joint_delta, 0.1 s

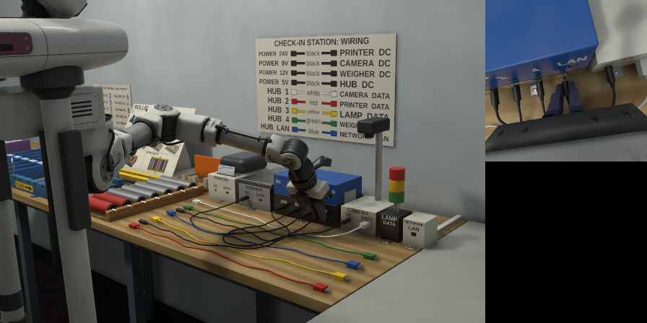R joints -29 98 104 95 -67 -65 -73, 869 -151 39, 50 0 -86, -1 -100 -1, 11. Torso joints 596. Base. Camera -360 -1030 523, 71 67 -21, 68 -73 -4

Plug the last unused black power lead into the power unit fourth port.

R504497499487499503509489 B500500500
